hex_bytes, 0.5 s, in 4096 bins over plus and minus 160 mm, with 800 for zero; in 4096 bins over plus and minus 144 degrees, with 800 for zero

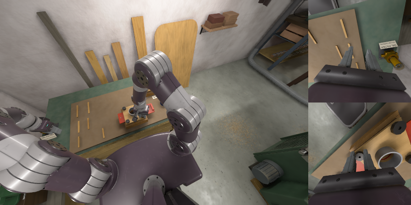R -81 676 318, 0 100 0, -99 0 14, 25. L -604 624 188, 0 100 1, -100 0 -1, 40. Base. Camera 1618, 0 84 54, 100 0 0

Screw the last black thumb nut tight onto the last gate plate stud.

7F181B802803803B95FFF80080080080080080093D800800800
